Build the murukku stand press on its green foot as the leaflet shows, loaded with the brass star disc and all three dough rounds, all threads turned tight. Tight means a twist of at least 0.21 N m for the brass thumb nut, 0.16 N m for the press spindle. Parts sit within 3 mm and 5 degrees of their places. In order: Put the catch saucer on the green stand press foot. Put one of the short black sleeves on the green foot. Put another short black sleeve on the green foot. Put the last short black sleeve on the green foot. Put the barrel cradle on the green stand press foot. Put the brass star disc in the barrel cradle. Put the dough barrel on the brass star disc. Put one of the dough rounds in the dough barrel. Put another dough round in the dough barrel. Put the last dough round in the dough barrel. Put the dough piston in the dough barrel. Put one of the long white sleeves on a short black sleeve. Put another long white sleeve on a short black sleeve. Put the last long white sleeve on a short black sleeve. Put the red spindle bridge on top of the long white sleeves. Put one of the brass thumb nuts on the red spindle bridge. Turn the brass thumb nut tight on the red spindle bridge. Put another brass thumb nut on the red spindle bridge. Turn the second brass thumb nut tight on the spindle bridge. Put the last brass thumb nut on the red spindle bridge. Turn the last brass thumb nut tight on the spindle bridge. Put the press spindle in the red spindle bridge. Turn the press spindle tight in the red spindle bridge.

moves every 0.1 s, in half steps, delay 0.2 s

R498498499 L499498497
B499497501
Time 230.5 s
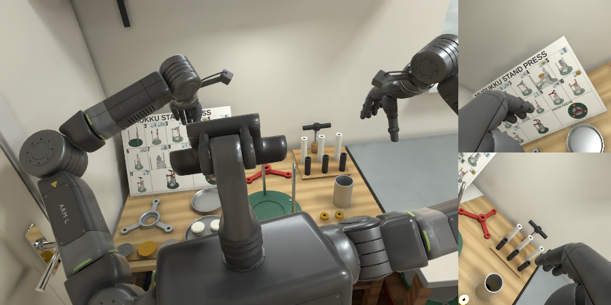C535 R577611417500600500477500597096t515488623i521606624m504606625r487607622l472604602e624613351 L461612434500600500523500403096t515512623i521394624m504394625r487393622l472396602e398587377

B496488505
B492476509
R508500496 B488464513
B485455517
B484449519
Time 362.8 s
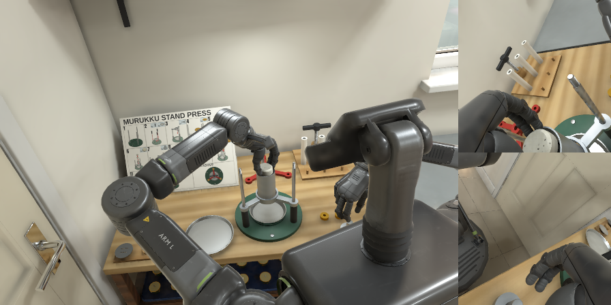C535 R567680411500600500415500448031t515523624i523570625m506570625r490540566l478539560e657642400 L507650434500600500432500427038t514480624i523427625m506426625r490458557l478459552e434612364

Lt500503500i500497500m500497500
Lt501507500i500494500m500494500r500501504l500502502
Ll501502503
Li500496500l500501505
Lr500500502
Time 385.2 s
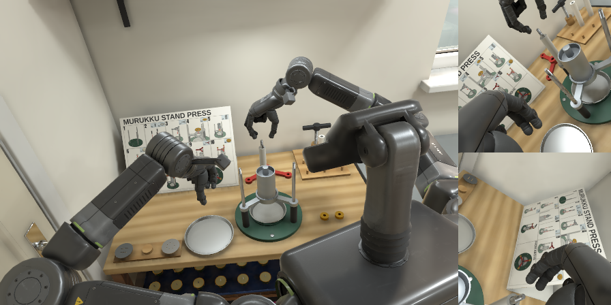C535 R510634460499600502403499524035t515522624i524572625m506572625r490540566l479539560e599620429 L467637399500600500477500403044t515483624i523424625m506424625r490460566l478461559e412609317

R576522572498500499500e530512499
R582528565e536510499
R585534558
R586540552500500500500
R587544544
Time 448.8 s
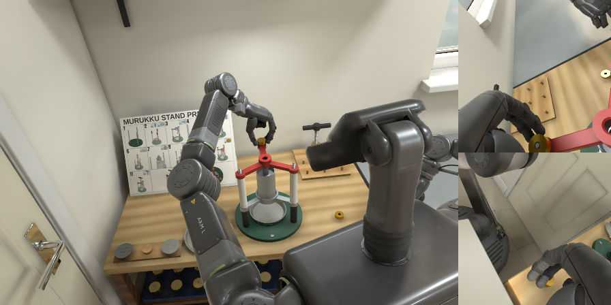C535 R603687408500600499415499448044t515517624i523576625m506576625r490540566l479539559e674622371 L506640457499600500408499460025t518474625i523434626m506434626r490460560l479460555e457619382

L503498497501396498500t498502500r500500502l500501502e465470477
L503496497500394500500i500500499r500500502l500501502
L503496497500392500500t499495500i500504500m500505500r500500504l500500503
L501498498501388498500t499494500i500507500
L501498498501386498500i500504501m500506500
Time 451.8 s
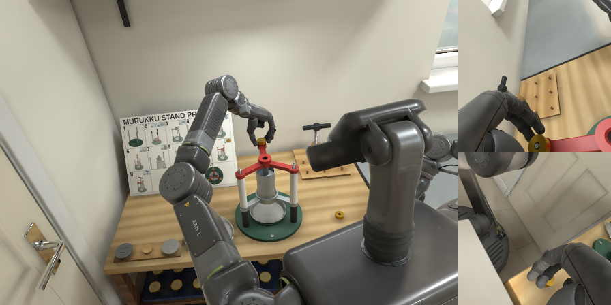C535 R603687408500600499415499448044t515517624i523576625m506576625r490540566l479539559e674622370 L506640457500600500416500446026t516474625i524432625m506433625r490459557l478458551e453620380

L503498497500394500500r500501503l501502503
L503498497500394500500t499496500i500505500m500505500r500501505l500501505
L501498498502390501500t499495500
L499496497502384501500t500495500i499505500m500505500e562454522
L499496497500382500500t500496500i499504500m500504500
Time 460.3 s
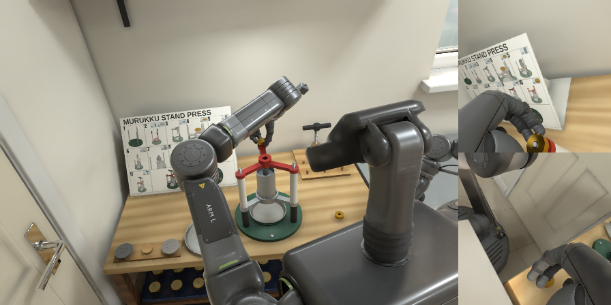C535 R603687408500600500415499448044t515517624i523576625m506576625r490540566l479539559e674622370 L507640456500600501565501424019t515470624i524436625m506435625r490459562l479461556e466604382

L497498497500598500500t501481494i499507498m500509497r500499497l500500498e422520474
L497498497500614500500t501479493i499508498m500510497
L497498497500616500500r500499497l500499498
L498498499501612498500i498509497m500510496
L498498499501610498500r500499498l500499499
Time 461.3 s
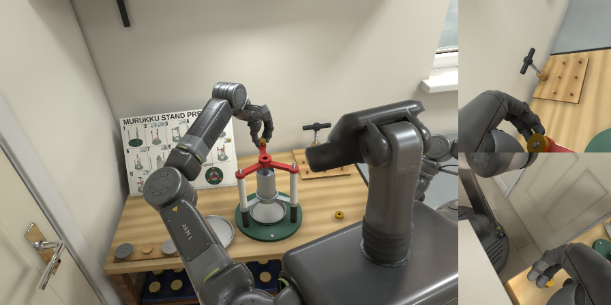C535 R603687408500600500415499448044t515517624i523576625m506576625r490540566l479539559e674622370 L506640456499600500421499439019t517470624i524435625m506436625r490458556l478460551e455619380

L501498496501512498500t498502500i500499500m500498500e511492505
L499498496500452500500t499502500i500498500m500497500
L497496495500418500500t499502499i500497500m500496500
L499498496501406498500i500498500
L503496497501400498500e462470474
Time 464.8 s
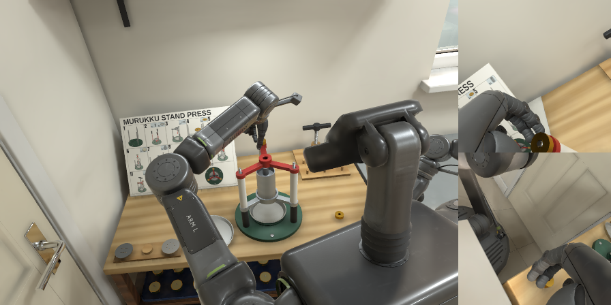C535 R603687408500600500415500448044t515517624i523576625m506576625r490540566l479539559e674622370 L506640457500600500548500412023t510474624i524435625m506436625r490459566l478460559e461607381

Lt502478494i499511497m500512496
L497498497t503480494m500513495r500500497l501500498
Lt502483495i499508498m499511496r500500497l501500498
L499498497498506499500t501486496i499506498m499508497l500500498
L499498497498546499500r500500497l500500498
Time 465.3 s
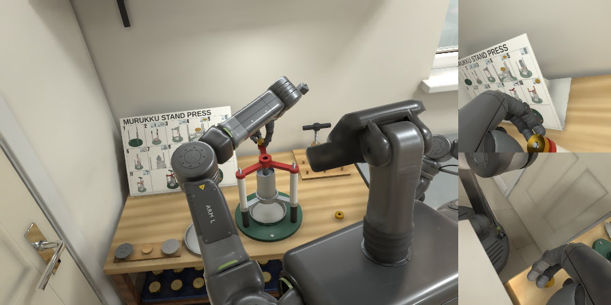C535 R603687408500600500415499448044t515517624i523576625m506576625r490540566l479539559e674622370 L507640457499600500565501424019t513471624i524437625m507436625r490460562l479460556e467606382

L497498497499588497500l500500498e426518475
L497498495501610498500r500499497l500499498
L497498495501614498500t501483495i499507498m500509496l500499498
L499498497500612500500t500481494i498508498m500510496r500499498
L499498497501608498500t500479493i498510497m500512495r500499499l500499499
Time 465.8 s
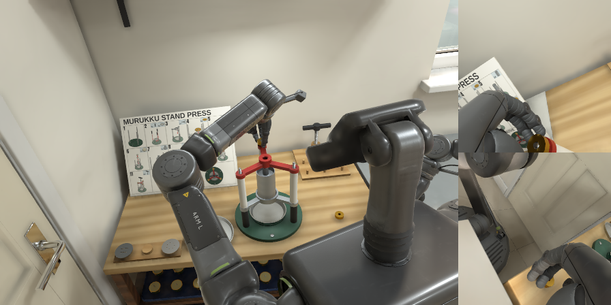C535 R603687408500600500415499448044t515517624i523576625m506576625r490540566l479539559e674622370 L507640456500600499509499400019t514471624i524436625m506436625r490459558l478460553e452612378

L499498497501608498500r500499499l500499499
L496498499501606498500t500480494i499509498m500511496e524524518
L498498499501600498500t500491497i499504499m500505498
L498498499501592498500t501500500i499500500m499500500r500501500l500501501
L498498499500582500500t500501500i500499500m500499500
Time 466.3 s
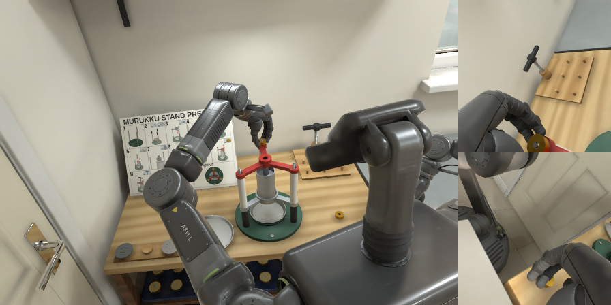C535 R603687408500600500415499448044t515517624i523576625m506576625r490540566l479539559e674622370 L506640456499600500424499435019t513471624i524437625m506436625r490458556l478458551e454619380

L499498497500530500500t499501500i500498500m500498500
L499498496500464500500t499502500i500498500m500497500
L497498495500424500500t499502500i500497500m500496500e434508471
L497498495500406500500t499503500i500497500
L501498496500398500500m500498500
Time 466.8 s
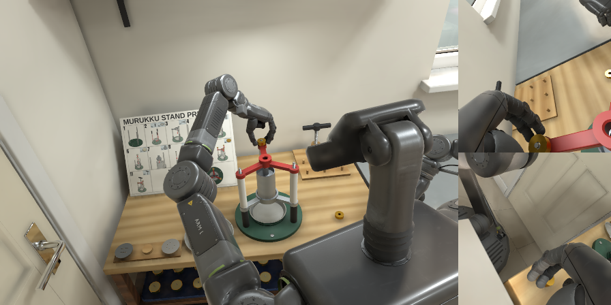C535 R603687408500600499415499448044t515517624i523576625m506576625r490540566l479539559e674622370 L506640457500600500412500453026t514474624i524433625m506433625r490459557l478459552e455620381

L503498497501394498500t501501500r500500503l501500502
L503498497501396498500t502498500i500501500m501500500r500501508l501501506
L501498498501392498500t502494500i500505500m501504500r500501509l501502507
L501496498500386500500
L505496497500384500500t505493500i500505500m500505500
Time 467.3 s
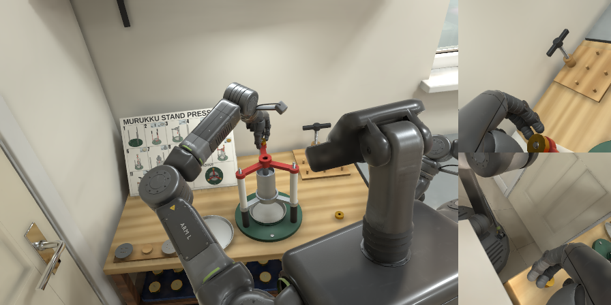C535 R603687408500600499415499448044t515517624i523576625m506576625r490540566l479539559e674622370 L506640456500600500492500400028t510476624i524433626m507432625r490460564l479461557e451613377

L509496497500386500500t508496500i499502500m499500500e589464530
L511498497500450500500t511492499i499504499m499502499r500499498l500499499
L503498497499536502500t505484495i499508497m500505497r500500497l501500498
L495498496500596500500t502479493i499510497m500511496r500500497l501500497
L495498496501614498500t500484495i499507498m500508497r500500497l501500497
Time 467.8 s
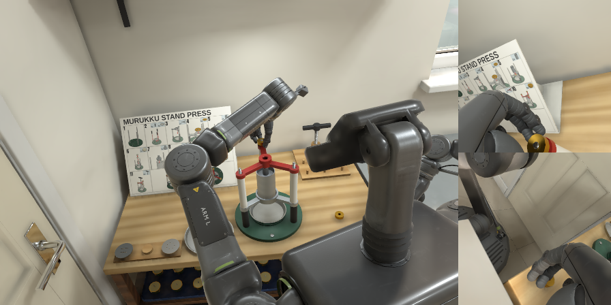C535 R604687408499600499415499448044t515517624i523576625m506576625r490540566l479539559e674622370 L507640457499600500551500414021t513471624i524436626m506434625r490460565l479461559e460608381

L496498499501614498500t498485495r500500497e448538479
L498498499500610500500t498483495m500508497r500500497l500500498
L498498499500606500500t498481493i498509497m500510496r500500497l500500498
L496498501501606498500t498480493l500500498
L497498501501604498500t498488497i499505499m500506498
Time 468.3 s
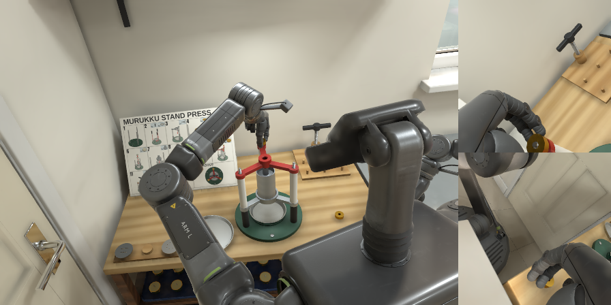C535 R603687408500600500415499448044t515517624i523576625m506576625r490540566l479539559e674622370 L507640456499600500458499409019t514470624i524436625m506435625r491460560l479461555e449617377

L497498501501596498500t500498500i500501500m500501500r500500501l500500501
L497498501501588498500t500501500i500499500m500499500
L498498499498548499500t500501500i500498500m500498500
L501498496498484499500t500501500i500499500m500497500
L499498496500434500500t500501500i500498500m500496500e439506475
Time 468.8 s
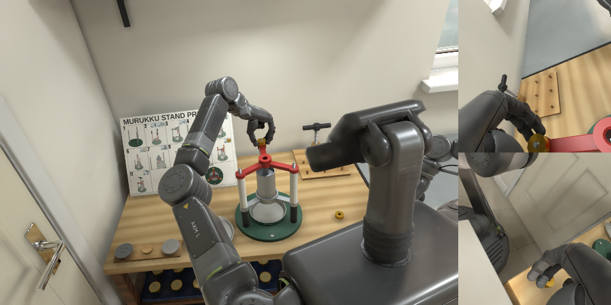C535 R603687408500600499415499448044t515517624i523576625m506576625r490540566l479539559e674622370 L506640457500600500404500471023t514473624i524434626m506434625r491460560l479461554e462619384

L498498493501410498500t500502499i500497500
L500496494501400498500m500499500
L504496495501396498500
L503498497500396500500i500498499r500500502l500500502
L503498499500392500500t501497501i499506500m500504501r499500506l500500505
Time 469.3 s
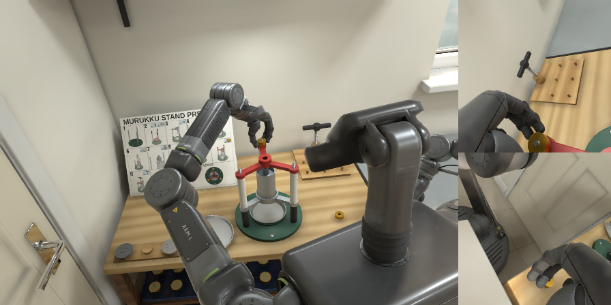C535 R603687408500600500415500448044t515517624i523576625m506576625r490540566l479539559e674622370 L506641456500600500443500418029t514475624i524431626m506431625r491460560l479461555e449617377

L501496498501388498500i499505500
L505496497501386498500t505496501m500505500
L508498496500384500500t508494501i500500499m500504500
L511496497500404500500t510494500i500504499m500502499r500499500
L513498498500448500500t513487498i499508499m500506498r500499498l501500498
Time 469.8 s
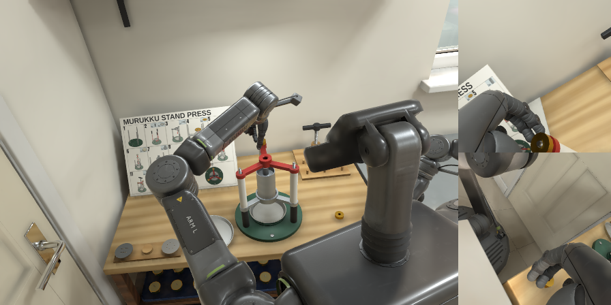C535 R602687408500600500415500448044t515517624i523576625m506576625r490540566l479539559e674622370 L504640456500600500546500411020t503471623i524435625m506436625r490460566l478461559e460608381

Lt506482495i499511498m500508497r500500497
Lm500510496r500500497l501500497
L501498496t504484496m500509497r500500497
L503498497498504499500t503488497i499506498m500506498r500500497l501500498
L503500499498540499500t502491498m500504499r500500497l500500498e468502488
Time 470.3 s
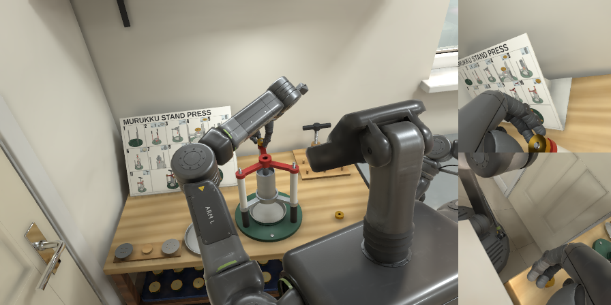C535 R603687407500600500415499448044t515517624i523576625m506576625r490540566l479539559e674622370 L506640456499600501565501424019t511471624i524437626m506437625r490460563l479461557e466607383

L501500496499586497500t502493498i499504499m500504499r500500497l500500498
L499500496499612497500t502494499m500503499l500500498
L499500496501616498500t502495499i499503500r500499499l500499499
L501500496500614500500t500495499i499504499r500498500e455538484
L501500496500610500500t499494499i499505499
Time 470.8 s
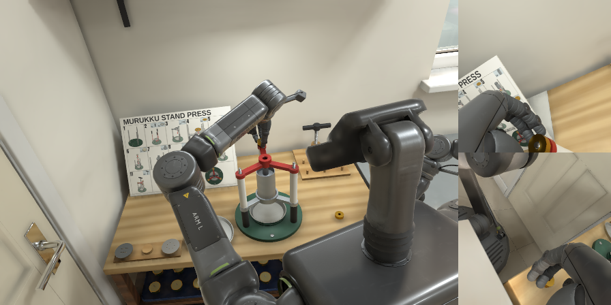C535 R603687408500600500415499448044t515517624i523576625m506576625r490540566l479539559e674622371 L506640456500600500512500401020t513472624i524436626m506437626r490460559l479460554e452612378

L501500498501606498500
L499500497499606497500
L499500497501602498500t499496499i500502499m500501499
L499500496501594498500t500499500i500499500m500499500
L499498496500584500500t500501500
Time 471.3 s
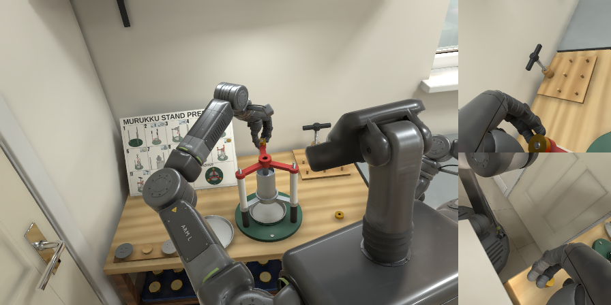C535 R603687408500600499415499448044t515517624i523576625m506576625r490540566l479539559e674622370 L506640457500600500425499434021t515472625i524436626m506437626r490458559l478460553e454620380

L499496496500560500500t500502500i500499500m500498501
L499496496502528501500t500502500i500498500m500498500
Lt500502500i500497500m500497500
Lt500505499i500495499m500494499r500500502l500500502
Lt500503499r500502503l500500503
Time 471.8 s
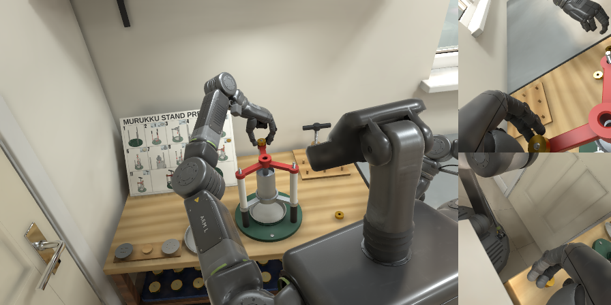C535 R603687408500600499415499448044t515517624i523576625m506576625r490540566l479539559e674622370 L507640456500600500402500480026t515475625i524433626m506434626r490458559l478460553e465618385

Lt500501500i500498500m500497500r500502504l500500503
L501498498r500502503
L498498499500478500500r500500502l500500502e472498489
L498498499500444500500m500501500r500500502
L496498499500418500500
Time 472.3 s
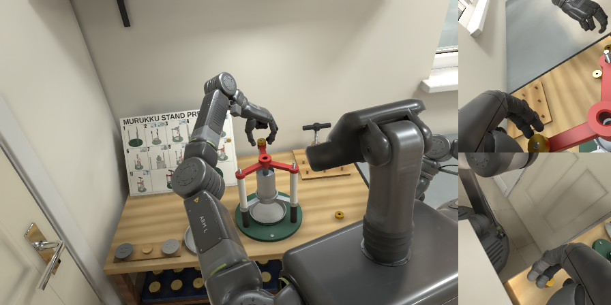C535 R603687408500600500415499448044t515517624i523576625m506576625r490540566l479539559e674622370 L507640457500600500402500478034t515478625i524429626m506429626r490461564l478460557e464618384

L497498497501404498500
L499498496501400498500t500495500i500505500m500504500r500499501l501501502e451478470
L501496496501398498500t500493500i500507500m500505500
L501496496501404498500m500505500
L499496497503438499500t501490497i499506498m500505498r500500499l500500499
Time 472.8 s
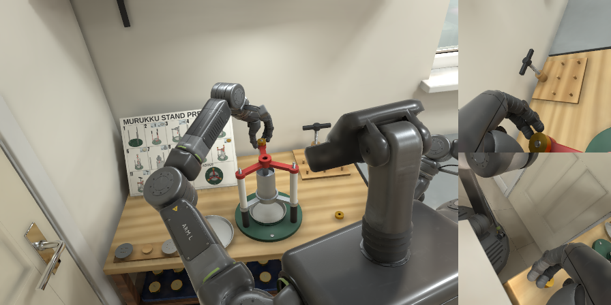C535 R603687408500600500415499448044t515517624i523576625m506576625r490540566l479539559e674622370 L506641457499600500445499416028t515475625i524432626m506432626r490460566l479460559e449615376

Lt504484495i498507497m500506497r500500497l500500497
Lt506488496i499505498m500503498l501500497
L499496497498498499500t507485496i499508498m500504499r500500497l501500497
L501496498t508472490i498515495m500510496r500500497
Lt510459480i496522491m499517492r500500497l500500498
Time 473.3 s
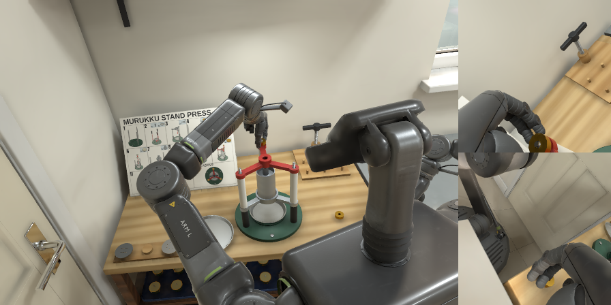C535 R603687408500600499415499448044t515517624i523576625m506576625r490540566l479539559e674622370 L506641457500600501478501402019t511471624i524435625m506437624r490460563l479461557e449612376

Lt511458479i496522491m499517492r500500497l500500498
L501496498501506498500t512458478i496523491m499517492r500500497l500500498
L501496498500536500500l500499498
L501496498500568500500r499499498l500499498
L503496499500584500500i495525490m501514493
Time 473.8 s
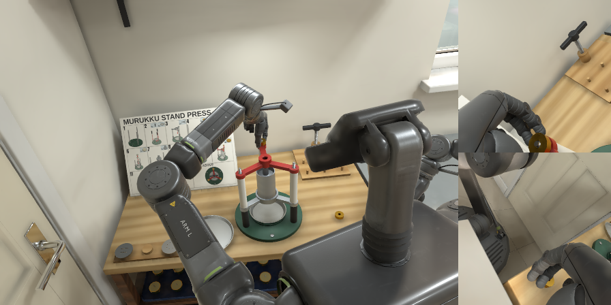C535 R603687408500600500415499448044t515517624i523576625m506576625r490540566l479539559e674622370 L506641457499600500470500405015t512469623i525436625m504441623r491460559l479460553e449613376

L506496500501582498500
L507496498501556498500i497527488m502510494r500499499l500499499
Lt502458478i499528488m501509495
hold
Li490525489m500507496r500499499
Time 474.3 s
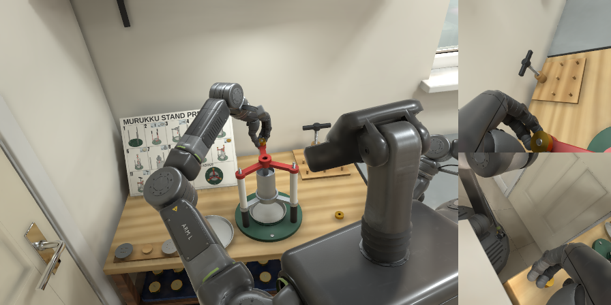C535 R603687408500600499415499448044t515517624i523576625m506576625r490540566l479539559e674622370 L505641458500600501427500432014t520469624i527435626m505444622r490459557l478459552e452619379

Lt505461480m501505498
L508496496498524499500t505464483i490523491r500498499
L509496497498562499500t506463481i497528488
L511496493499582497500t506461479i497530487m500506497
L511496491501558498500t504462480i492528488m500504498
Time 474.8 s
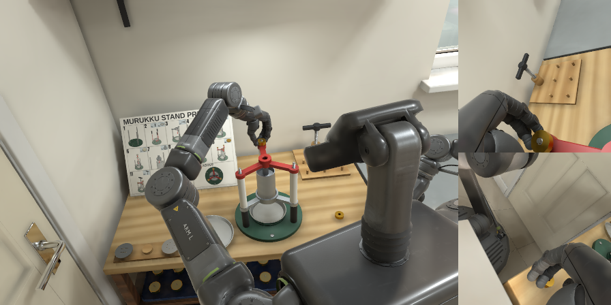C535 R603687408500600499415499448044t515517624i523576625m506576625r490540566l479539559e674622370 L505641458499600500416499446012t516468624i528434626m506446621r490457556l478458551e456619381

Lt503463482m500502499
Lt502464483i495528489m500501500
Lt502462480i500530488m501502499
hold
L509496490500518500500
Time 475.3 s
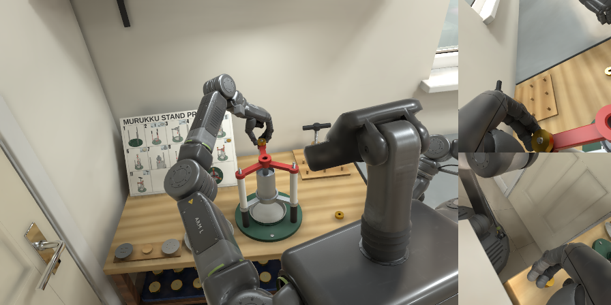C535 R603687408500600499415499448044t515517624i523576625m506576625r490540566l479539559e674622370 L505641458500600500405500468013t517468624i523433626m505447622r490457556l478458551e462618383

L509498490498540499500e560474515
L509496486498548499500t512467482i503526490m500510495e578462518
L503494484498532499500t513471485
L491494482500514500500t509482490i502519492
L483496486t507486493i499514494m495516492
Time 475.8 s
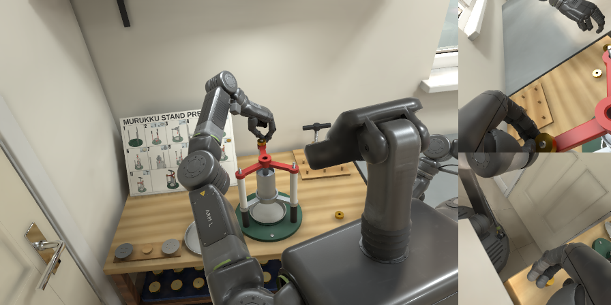C535 R604688408499600499415499448044t515517624i523576625m506576625r490540566l479539559e674622370 L508641459500600500400500490000t510447616i520444624m509442624r490457556l478458551e474613386

Lt506493497i497511496m495514494
Lt506499501i496506498m495511496
L483494493t506502502i498506498m497511496r500501501
L482486492t506510505i499502500m499507498r500502503l501502502
L482480492t505518507i500497501m499503499r500501505l500501505
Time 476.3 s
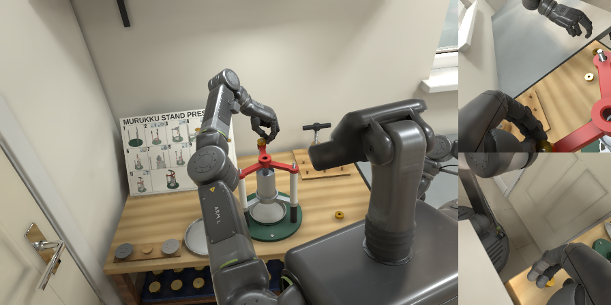C535 R603687408499600500415499448044t515517624i523576625m506576625r490540566l479539559e674622370 L509640458500600501400500493000t510444616i524445624m507439626r490457556l478458551e475612386

L482474490t505520508m499503499r500502506l501502507
L486480491t506528508i500494500m499497499r500501504l500501505
Lt503523503i500489499m500490500l500501504
Lt500514501i499487500m500490499r500500502l500500502
Lt499506500i500492500m500492500
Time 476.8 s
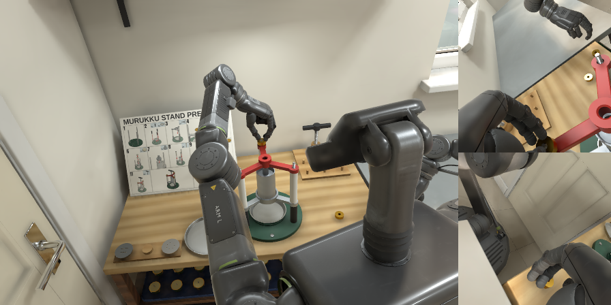C535 R602687408500600500415500448044t515517624i523576625m506576625r490540566l479539559e674622371 L506636457500600500400500493021t516472625i524436625m506436625r490459563l478461559e477609386

Li500498500m500497500r500500502
Lt500500499r500500502
hold
hold
hold
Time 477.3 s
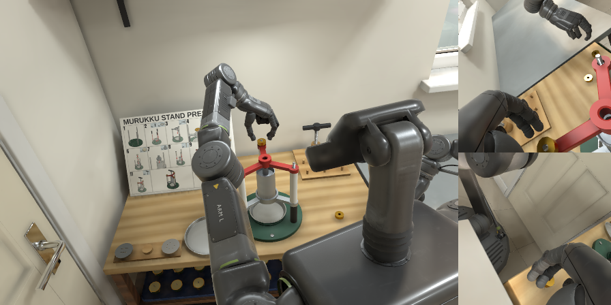C535 R603687408500600499415499448044t515517624i523576625m506576625r490540566l479539559e674622370 L507636457500600500400500493034t515478624i524428625m506428625r490459566l479461560e478609386

R496498499 L499498496500498500500
R477496501 L499494497500492500500e479496493
R453496504 L497492497500482500500e457496491
R428496503 L497488497500472500500
R416498499 L497482495501466498500t500503500i500497500m500497500
R425500493 L492480493501466498500t500509500i500491500m500491500
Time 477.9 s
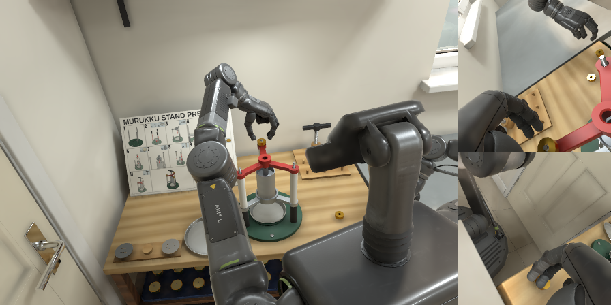C535 R597687409500600500415499448044t515517624i523576625m506576625r490540566l479539559e672626377 L506635457499600500401499485034t515478624i524428625m507428625r490459566l479461560e470609384

R445498493 L481476488501468498500t500512500i500488500m500488500
R470496495 L455474477500472500500
R489496495 L427476467500478500500e425494460
L406482458501482498500e416494448
L399492454501484498500
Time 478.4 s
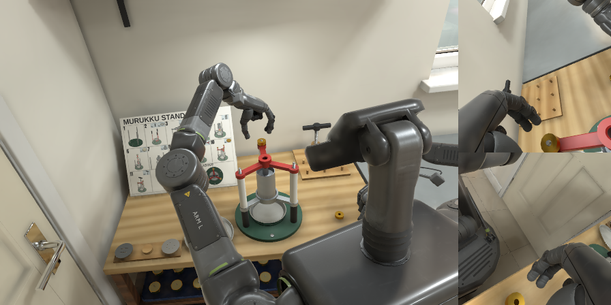C535 R583687408500600499415500448044t515517624i523576625m506576625r490540566l479539559e668632386 L500630455500600500409500458058t515490624i524417625m507416625r490459566l479461560e453608377

L399498456500484500500
L400506456500482500500
L402506457500480500500
L401510454500478500500e437510434
L400514452498474499500
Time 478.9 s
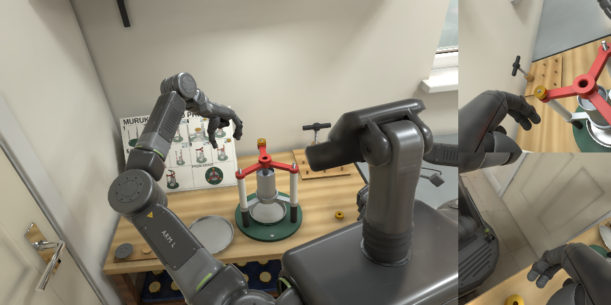C535 R583687408500600499415499448044t515517624i523576625m506576625r490540566l479539559e668631386 L472630443500600501418501442059t515490624i524416625m507416625r490459566l479461560e433611362

L400514452500472500500
L402510453500468500500
L404508451500466500500
L407504450498466499500e464504426
L411500451499468502500
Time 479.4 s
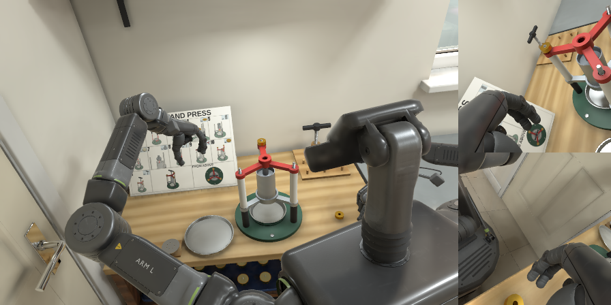C535 R582687408500600500415499448044t515517624i523576625m506576625r490540566l479539559e668631386 L449633432500600501434501425059t515490624i524416625m507416625r490459566l479461560e419614343

L426496460499476502500
L448496471500484500500
L471498485
hold
L501498498
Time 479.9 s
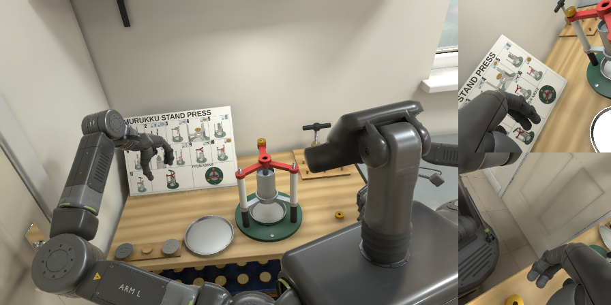C535 R582687408500600500415500448044t515517624i523576625m506576625r490540566l479539559e668632386 L430634423500600501452501412059t515490624i524416625m507416625r490459566l479461560e414615331

hold
hold
L501498498500498500500
hold
L501498498500500500500
R503500499
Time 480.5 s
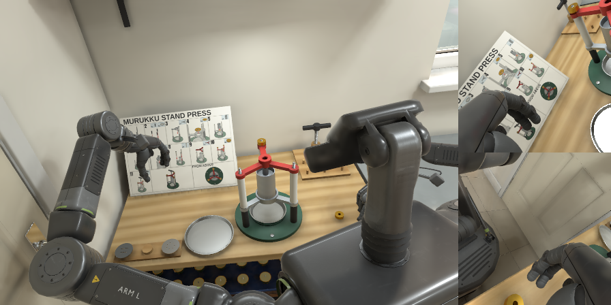C535 R582687408500600500415500448044t515517624i523576625m506576625r490540566l479539559e668632386 L430634422500600500453500412059t515490624i524416625m507416625r490459566l479461560e414615331

hold
hold
hold
R503512497
R504528495501498498500
R504538495
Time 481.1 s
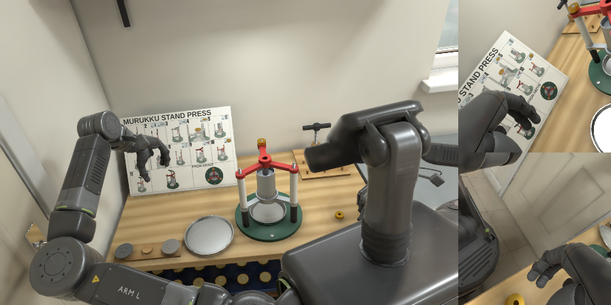C535 R583688408500600500415500448044t515517624i523576625m506576625r490540566l479539559e668632386 L430634422500600500453500412059t515490624i524416625m507416625r490459566l479461560e414615331

R503538497
R503532497
R501522498
R501512498
hold
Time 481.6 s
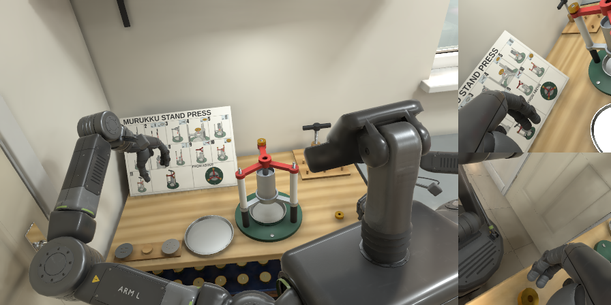C535 R584697407501600499415500447044t515517624i523576625m506576625r490540566l479539559e667633387 L430634422500600500453500412059t515490624i524416625m507416625r490459566l479461560e414615331

hold
Rt500503500i500497500m500497500
Rt500508500i500492500m500491500
Rt500512500i500488500m500488500
Rt500511500i500488500m500488500
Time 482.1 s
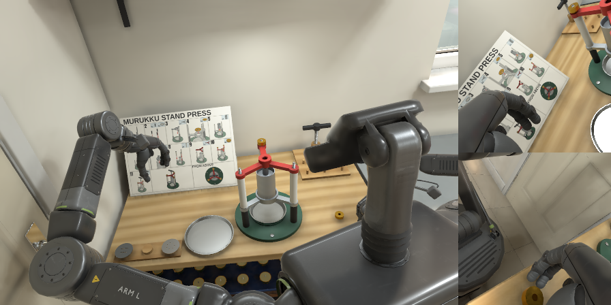C535 R584698407501600500415500447037t515520624i524573625m506572625r490540566l479539559e667633387 L430634422500600500453500412059t515490624i524416625m507416625r490459566l479461560e414615331

Rt500510500i500495500m500494500
Rt500497500i500495500m500500499
Rt500507498i500497499m500495498r500500499
Rt501516495i499493497m499490496r500500497l500500497
Rt502521494i499493497m499489496
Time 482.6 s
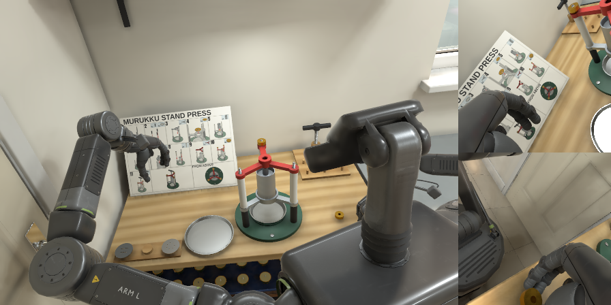C535 R584698407501600500415500447022t515526625i524562626m506565626r490540566l479539559e667633387 L430634422500600500453500412059t515490624i524416625m507416625r490459566l479461560e414615331

Rt501516496i499494499m500492497r500500497l501500497
Ri499493499m500491497r500500497l501501498
Ri499493498l501501498
Rt501516495r500500497l500500498
Rl500500498
